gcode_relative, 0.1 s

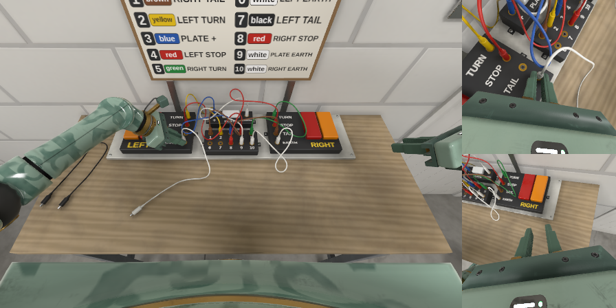R 384 -402 210, 56 24 -79, 41 -91 1, 26. L 511 164 60, 20 -57 -80, -94 -33 0, 11. Base. Head 0 57. Camera 105 -1 606, 54 0 -84, 0 -100 0

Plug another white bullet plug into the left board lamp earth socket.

T2 G91 G1 X0.1 Y0.1 Z3.4 A0.0 B0.0 C0.0 S0.0
